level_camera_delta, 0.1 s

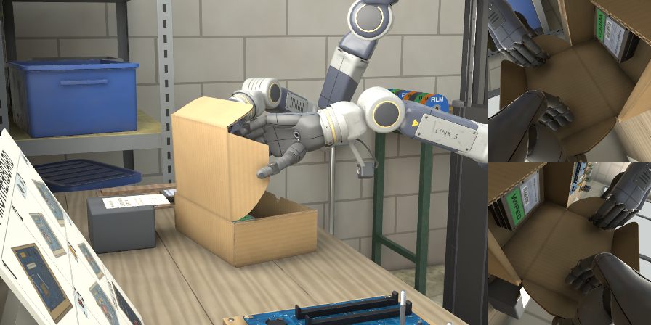R -108 205 1201, -89 37 -27, 29 0 -96, 50, tips 15 13 124, 21 78 125, 4 78 125, -13 78 121, -27 81 110. L 7 205 995, -70 37 -61, 66 0 -75, 50, tips 15 -14 124, 21 -79 125, 4 -80 125, -12 -80 122, -27 -82 109. Base. Camera 1186, 0 19 98, 100 1 0

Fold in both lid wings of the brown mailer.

R518502488500504500503t499498500i500502500m500501500r500502500l500502500 L499501522500496500496t500496500i500499500m500501500r500500500 B500500500
